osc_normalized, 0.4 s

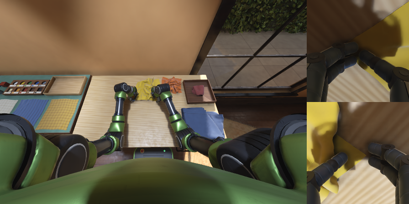R 555 -25 818, -2 -2 -100, -74 -67 3, 30, tips 0 -24 145, 12 23 147, -12 23 147. L 558 175 816, -2 2 -100, 69 -72 -3, 1, tips 0 10 144, 12 -8 145, -12 -8 145. Base. Head 0 62. Camera 98 0 1625, 47 0 -88, 0 -100 0

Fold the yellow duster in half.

[-0.110, 0.041, 0.000, 0.000, 0.000, 0.000, 0.53, 0.000, 0.000, 0.000, 0.000, 0.000, 0.000, 0.000, 0.000, 0.000, -0.110, 0.083, 0.005, 0.000, 0.000, 0.000, 0.91, 0.000, 0.000, 0.000, 0.000, 0.000, 0.000, 0.000, 0.000, 0.000, 0.000, 0.000, 0.000, 0.000, 0.000]
